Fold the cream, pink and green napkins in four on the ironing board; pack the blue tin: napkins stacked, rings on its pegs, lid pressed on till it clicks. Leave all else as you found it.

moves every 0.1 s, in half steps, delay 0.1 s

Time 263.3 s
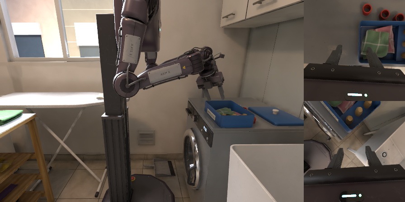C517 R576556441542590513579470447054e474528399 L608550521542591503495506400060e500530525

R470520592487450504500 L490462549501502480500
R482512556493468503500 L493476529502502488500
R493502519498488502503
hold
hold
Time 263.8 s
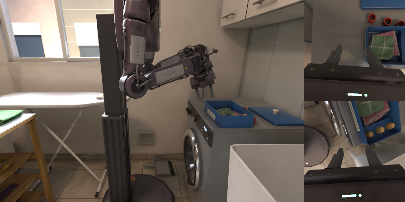C517 R571560457535592517592469476054e480529400 L606544530552585503494507400060e493530520

R498500498502502500500
L496498499500500498500
hold
L498498500
hold
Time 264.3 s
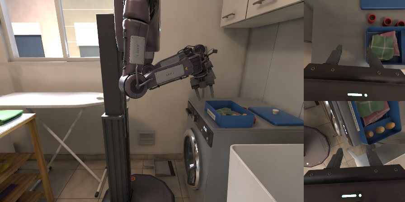C517 R571560456535592517592470475057e480529400 L606544530553585503494508400060e493530520

hold
hold
hold
L498498498
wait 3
B499500502
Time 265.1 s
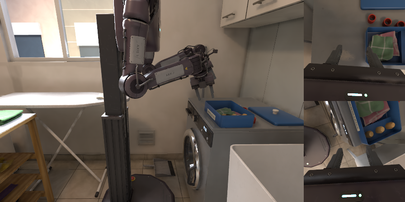C517 R571560456535592517592470474057e480529400 L606544529553585503494508400060e493530521

B498499509
R496498499 B496498520
B493498531
B491497540
B489496548
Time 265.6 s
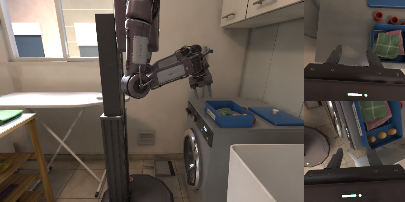C517 R570560462534592520593470481057e482529400 L599544538553585507501508400060e488530521

L496498499 B487495556
B486495563
B485494569
B484493574
B483493577
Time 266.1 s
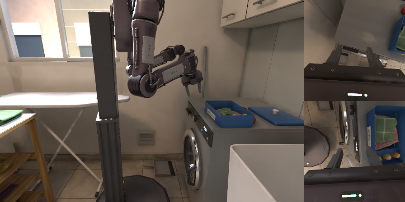C517 R560560482528592527595470503057e489529401 L572544562550585519524508403060e469530520

B482493579
B482493579
B483493578
B484493575
B484494572
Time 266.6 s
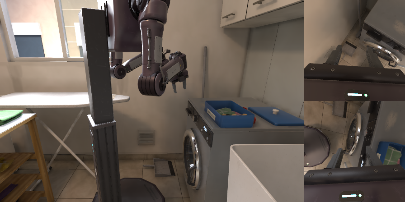C517 R542560503519592534590470532057e498529405 L529544583542585533552507415060e444530512

B485494566
B487495560
B488495553
B490496545
B492497535
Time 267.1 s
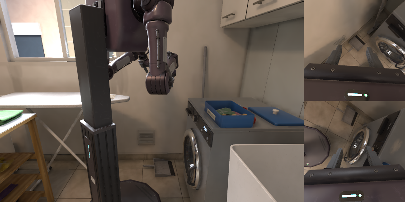C517 R525560515511592538580470551057e505529409 L493544590533585542570507429060e426530500

B495498526
B497499516
B499500507
B500502506
B502503514
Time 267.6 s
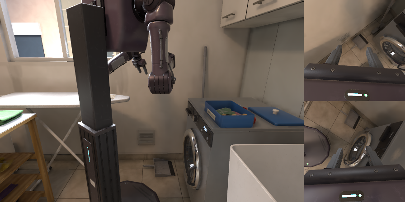C517 R519560518508592538576470557057e507529412 L483544590530585544575508434060e420530496

B503505526
B504508536
B505510545
B506512553
B506513560
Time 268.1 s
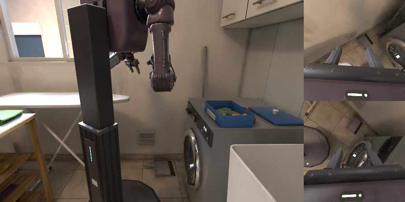C517 R508560530503592539568470566057e509529421 L463544597524585547583508444060e414530496

B506514566
B507515572
B508516576
B508517578
B508517579
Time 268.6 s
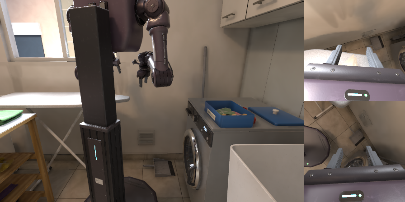C517 R480560550492592539548470582057e511529445 L418544603511585552595508468060e399530492

B508517578
B508517577
B507516574
B507515570
B507514564
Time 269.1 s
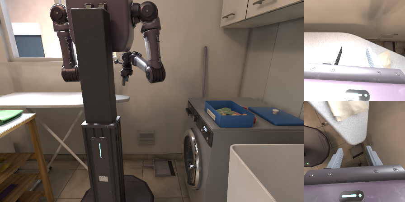C517 R444560564482592535522470593057e504529472 L370544596495585553600507497060e384530484

B506512557
B505510549
B504509541
B504507531
B503504521
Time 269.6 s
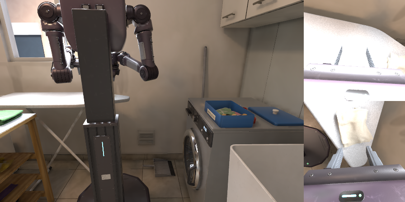C517 R419560566475592530504470595057e495529489 L340544584485585551598507516060e375530476

B501502511
hold
hold
hold
hold
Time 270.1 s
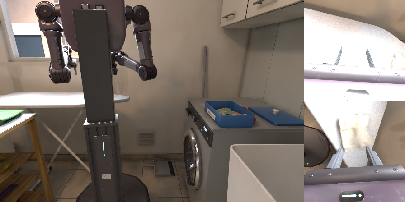C517 R416560566474592530501470595057e493529492 L337544581483585550598508519060e374530474

hold
R488526498491500490500
R476552496483498481503
R470562497479498478500
R470560497477498478504
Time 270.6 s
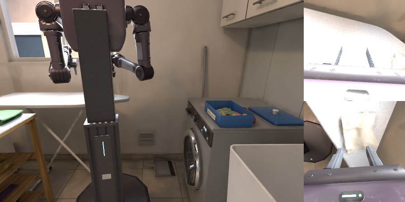C517 R413567566483596522498478597057e488530495 L336544581483585550598508519060e373530474

R472558495477496478500
R475556494481498479500
R485552495488500486500
R494548497495500495500
R500546498
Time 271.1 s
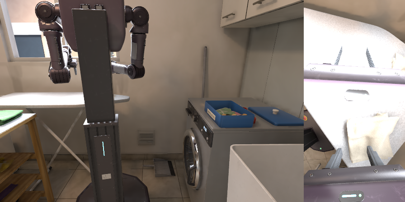C517 R406583565500600505494495600061e475529506 L336544581484585550598508519060e373530474

R504542499500500500489
R504530499
R502520500500500500478
R499510504
R499504508502500502466
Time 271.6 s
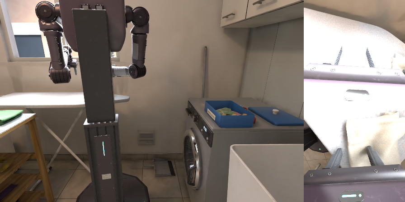C517 R406592565501600505494496600061e476529510 L336544581484585550598508519060e374530474

R502502514502500502500
R503502517502500500477
R502502514
R503502509500500500492
R503502509500500500492
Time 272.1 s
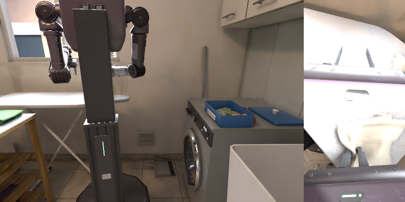C517 R405592569500600505494495600010e475528512 L336544581484585550598508519060e373530474

R502502511
R502504514
R502502514
R503500509
R502498502
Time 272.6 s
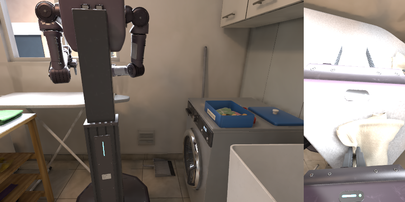C517 R405592572500600505494495600007e474528514 L336544581484585550598508519060e373530474

R502496498
hold
hold
hold
R502472502496500499500
R500444510494500501500
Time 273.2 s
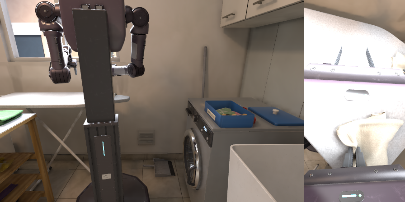C517 R405592572500600505494495600007e474528514 L336544581484585550598508519060e374530474

R500432514499498504495
R502430514509498508500
R501428518520498512500
R503426521528496515500
R503424521532496517500
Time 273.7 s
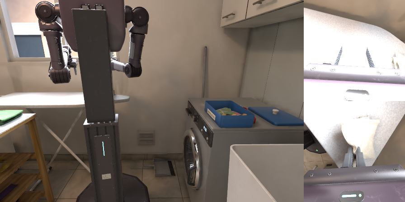C517 R405574577494599510493489599004e471528510 L336544581484585550598507519060e374530474

R501424518531496519500
R505426519531494519500
R513432518530498517500
R537448510522514516500
R564464505512530514500
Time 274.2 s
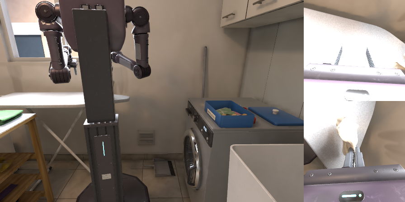C517 R406554582477590537494460592003e486529510 L336544581484585550598508519060e374530474

R589480499506540515500 L505498497
R604490495502548514500
R609494494500550512500 L503498496
R610496494500550512500
R610496494500550512500 L501500496
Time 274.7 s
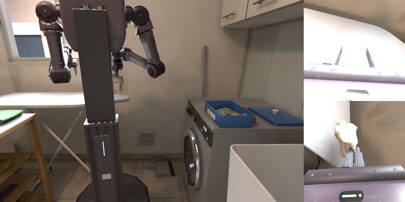C517 R430549583482585550534457584003e508525503 L337544581483585551598508519060e373530474

R609496494500550512500
R609496492500550512500
R609496492500550512500
R611494492500550512500 L503498496
R609494492502550512500
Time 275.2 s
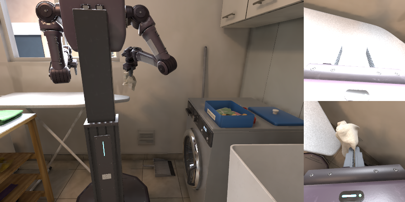C517 R460548582497584555573465558003e521518486 L337544581483585550598508519060e374530473

R609494492502550512500
R609494492500550512500 L500500498
R609496490500550512500
R609496490500550512500
R609496490500550512500 L501500496
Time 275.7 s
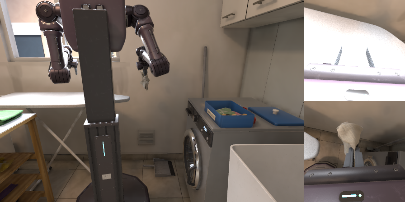C517 R490547580512584553595475518003e506519465 L337544581483585550598508519060e373530473

R609496490500550512500
R609496490500550512500
R601498491500546512500
R562498494499528508500
R519498497500510502500 L503498496
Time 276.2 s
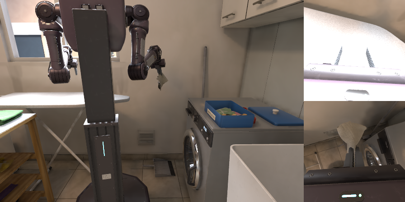C517 R520546578524586544595487473003e479526472 L337544581483585550598508519060e373530473

R500498498500502500500
hold
hold
L498500500
hold
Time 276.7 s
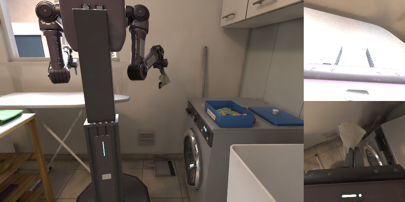C517 R522546577525587543594488469003e479526473 L338544580483585550598508519060e373530472

R500498502 L500500500
R498498502 L498500500
hold
hold
R500500498
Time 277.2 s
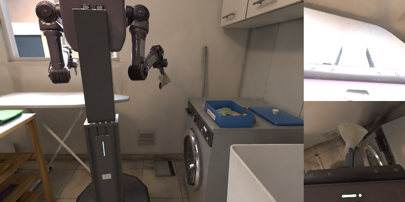C517 R522546578525587542594488469003e480526473 L337544581483585550598508519060e373530473

hold
hold
hold
hold
hold
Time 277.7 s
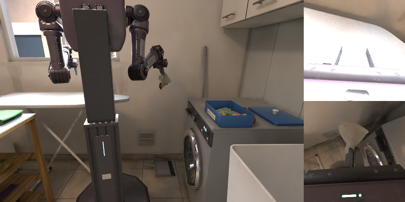C517 R522546578525587543594488469003e480526474 L337544581483585550598508519060e373530473

hold
hold
hold
hold
hold
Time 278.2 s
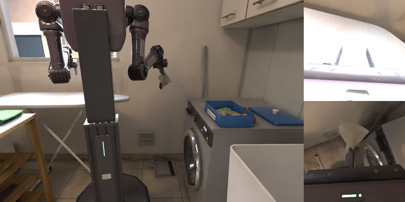C517 R522546578525587543594488469003e480526474 L337544581483585550598508519060e373530473

B501498495
B502495485
B503490472
B505485459
B506481447
